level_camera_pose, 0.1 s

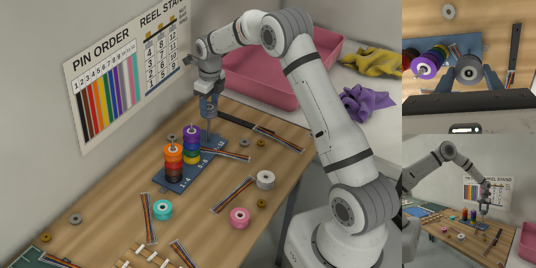R 38 955 1205, 1 100 -1, 55 0 84, 55. Base. Camera 1896, 1 66 75, 100 -1 0
R510739551501600499555500584055 B500500500

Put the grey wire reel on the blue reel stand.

R510744552511599493555500584051
